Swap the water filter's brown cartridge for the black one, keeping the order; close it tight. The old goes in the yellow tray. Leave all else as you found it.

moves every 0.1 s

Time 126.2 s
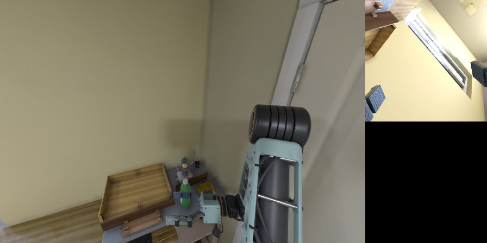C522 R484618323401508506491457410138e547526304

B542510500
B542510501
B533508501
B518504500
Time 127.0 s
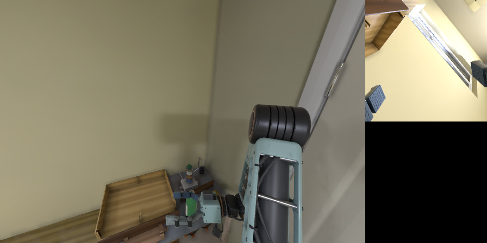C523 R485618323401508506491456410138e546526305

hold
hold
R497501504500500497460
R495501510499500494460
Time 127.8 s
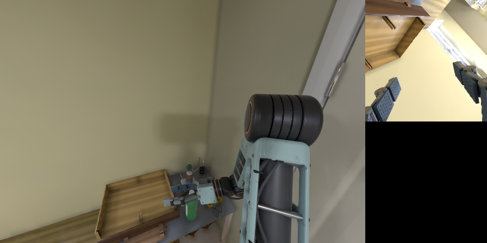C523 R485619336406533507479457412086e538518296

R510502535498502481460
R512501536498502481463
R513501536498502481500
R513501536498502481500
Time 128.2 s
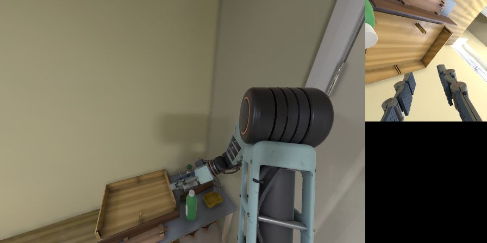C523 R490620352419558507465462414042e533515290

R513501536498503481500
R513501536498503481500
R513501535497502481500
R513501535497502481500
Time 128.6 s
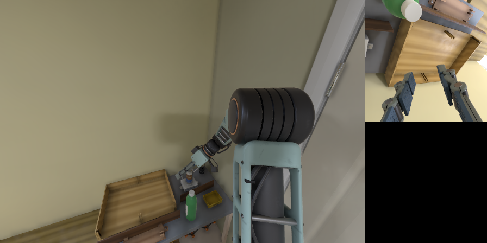C523 R496620367439579505453470417042e528515291

R513500536498503481500
R512500535499502481500
R512501535498502481500
R512502536498502481500
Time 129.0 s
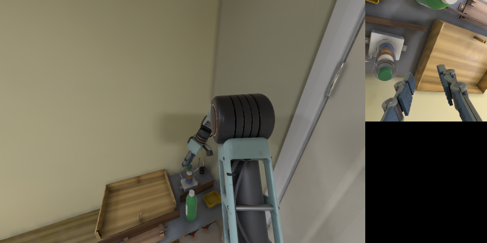C523 R502621383464593504444482419042e522519299

R512503536498502481500
R511504533498502481500
R510506530498502483500
R510508525499501485500
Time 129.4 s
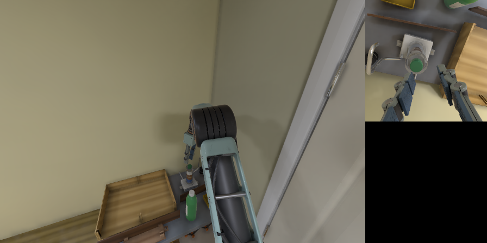C523 R507622397490600501439495421042e514528311

R509510515499501489500
R507509506500501493500
R504505502500500496500
hold
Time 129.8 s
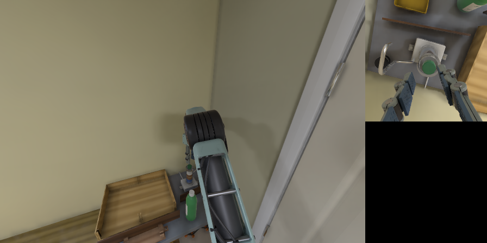C523 R509625400500600500438500421042e510533316

hold
R500500499
R500500499500501500500
R500500500500506500500
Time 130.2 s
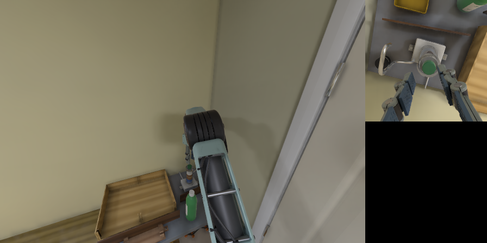C523 R509626400500600500437500422042e510533315

R500500500500512501500
R500500500500518501500
R500500500500521500500
R500500500500519500500
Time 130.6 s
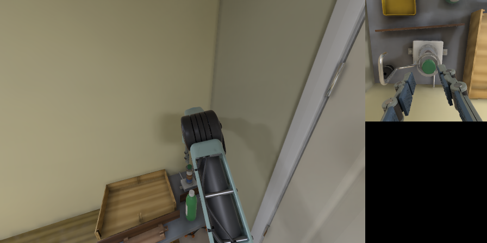C523 R509626400500600500421500439042e508533315

R500500500500515500500
R500503499500510500500
R499506499500507500500
R499509499500508500500
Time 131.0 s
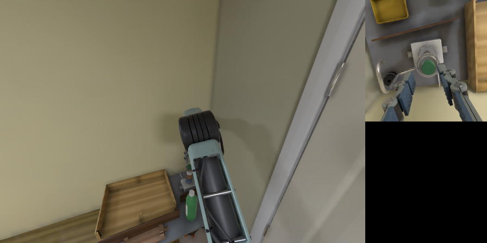C523 R509627400500600500411499455042e507533315

R499511499500510500500
R498514498500512500500
R498516497500514500500
R499515498501513500500
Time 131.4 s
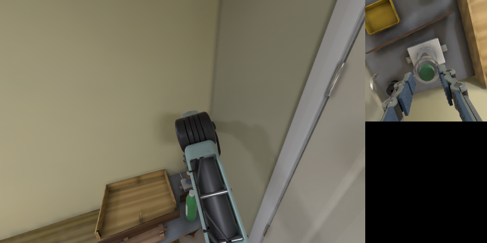C523 R508634399500600500404500473042e505535316

R500512499500510500500
R500508500500508500500
R500505501500505500500
R500503500
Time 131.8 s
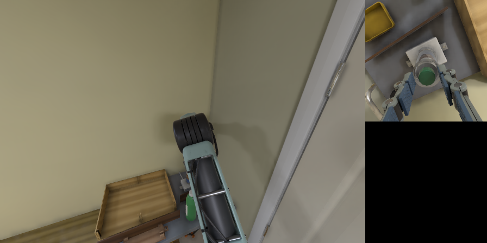C523 R508637399500600500401500483042e504536317

hold
hold
R500500500500500500476
hold
hold
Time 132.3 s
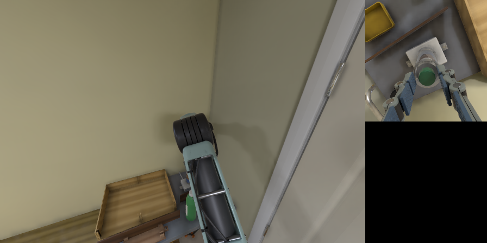C523 R508637399500600500401500483035e504536317

hold
hold
hold
R501500500500498499500
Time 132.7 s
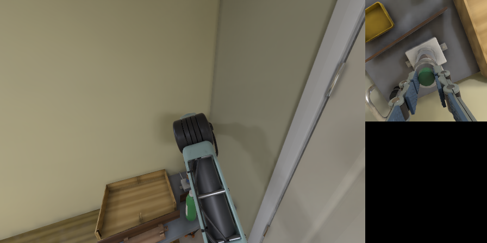C523 R508637399499600500401499483027e504536317

R501500500500488499500
R501500500500475499500
R501500500500461499500
R501500500500451499500
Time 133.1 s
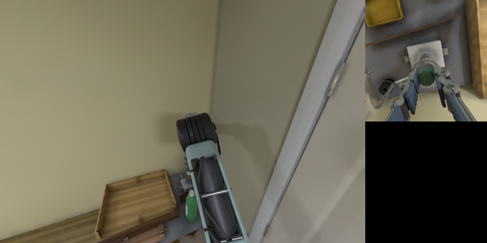C523 R508637399499600500409499458027e506535317

R500500500500447499500
R500500500501447499500
R500500499501446499500
R500500499501447499500
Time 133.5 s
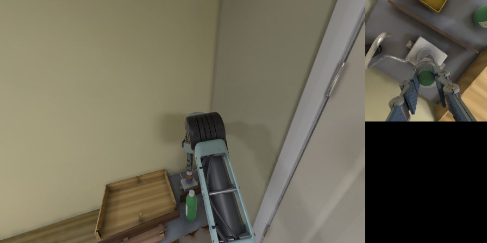C523 R508637399500600500476499403027e512534318

R500500499501447500500
R499500498500446500500
R499500498500446500500
R500500497501447500500
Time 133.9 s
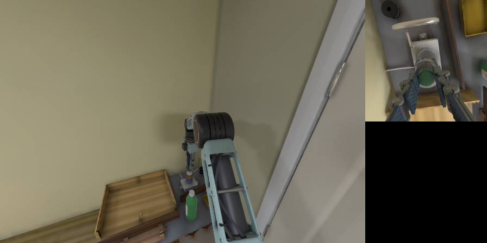C523 R508637399500600500545500411027e517534318

R500500497500446500500
R500500497500446500500
R500500496500447500500e517500501
R501500496499447500500
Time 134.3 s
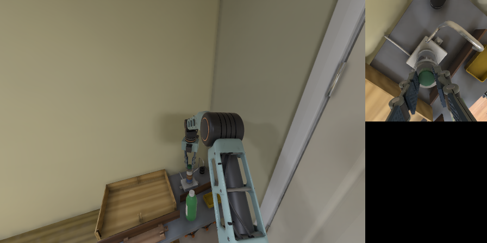C523 R508637400500600501596500472027e523534318

R501500496499446500500
R501500496499445499500
R502500496499447499500
R502500496499447499500
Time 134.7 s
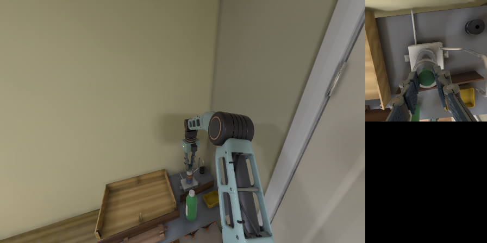C523 R508636400499600501581500558027e529535319

R502501496499446499500
R502501496500447499500
R503501497500447498500
R503501497500447498500
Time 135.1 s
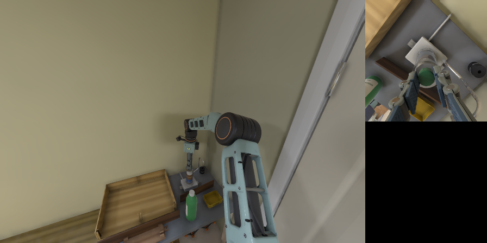C523 R508636399499600500513500599027e535537321

R503501497500447499500
R503501498500446499500
R503501498501447499500
R503501498501447499500e517506502
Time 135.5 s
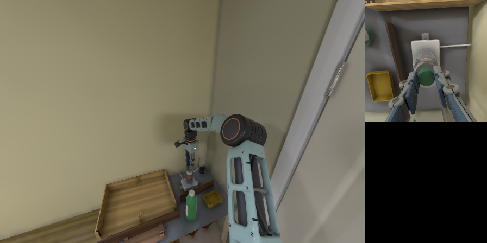C523 R508636399499600500446500584027e540539322

R503501499500446499500
R502501499500448500500
R502501499500457500500
R502501499500468500500
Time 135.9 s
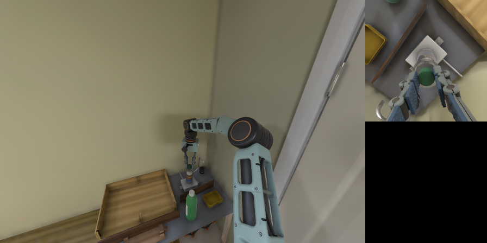C523 R508636399500600500402500520027e546542323

R501501499500483500500
hold
R501501499500499500500
hold
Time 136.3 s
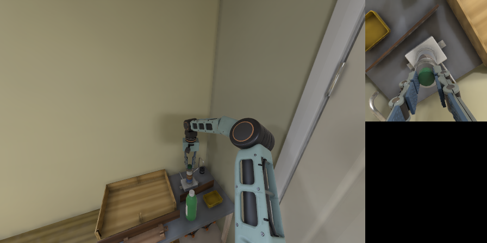C523 R508636399499600500400499498027e547543323

hold
R501501499500502499510
R501501499500505499500
R501501499500515500500
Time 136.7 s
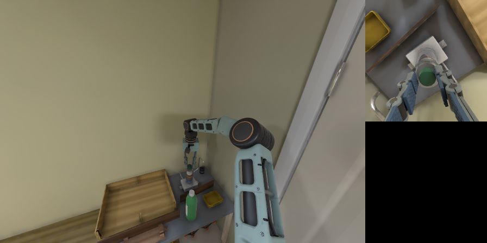C523 R509636399500600500400500501037e547543323

R499500500500526501500
R499500501500539500500
R499500501500548500500
R499500500500552500500
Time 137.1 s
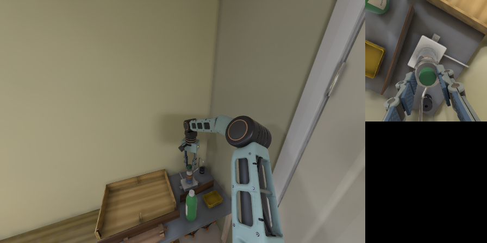C523 R508636399500600500415500553037e543540322

R500499499500553500500
R500500500500553500500
R500500500500553500500
R500500500500553500500
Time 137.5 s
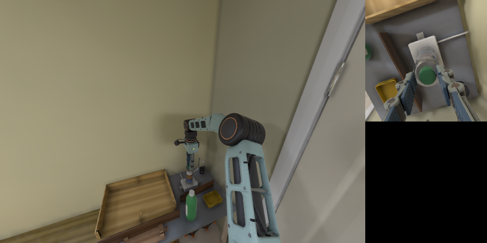C523 R508636399500600500479500598037e537537321

R500499500500554500500
R500499500500553500500e491496498
R500500500500553500500
R501501500500553501500
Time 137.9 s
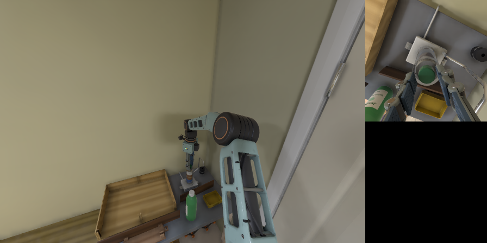C523 R508637399500600500556500583037e532536320

R500500500500553501500
R500499500500552500500
R500500500500553500500
R500500500500554500500
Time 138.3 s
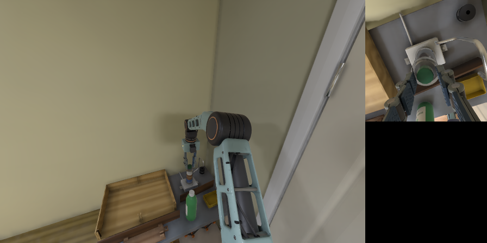C523 R508637399499600500599501517037e526534319

R500500500500554500500
R500500500500553500500
R500500500500553500500
R500500500500554500500
